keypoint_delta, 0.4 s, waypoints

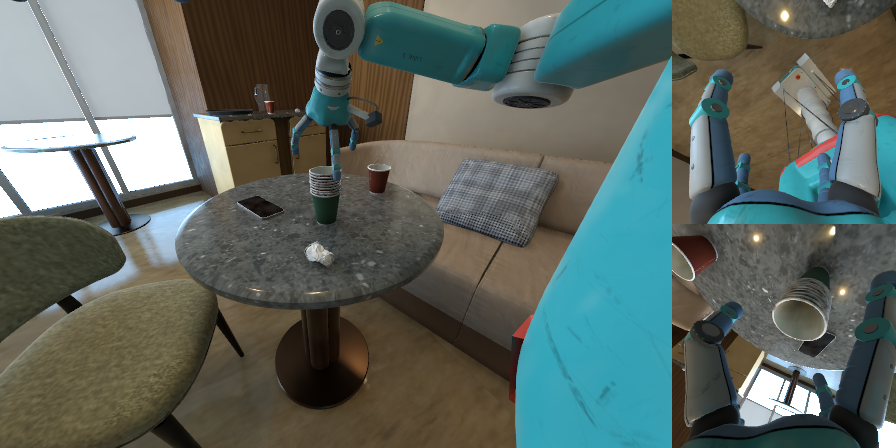R -24 95 505, -14 87 48, -96 1 -29, 112, tips 0 -63 123, 96 0 109, 0 63 123, -96 0 109. L -152 -65 144, 0 100 0, 70 0 72, 126, tips 0 73 123, 73 0 123, 0 -73 123, -73 0 123. Camera 277, 0 49 87, 100 0 0

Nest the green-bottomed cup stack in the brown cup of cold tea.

R501513500488500496510499502t500508500i499500501m500496500r501500501 L501500500499500500499500500
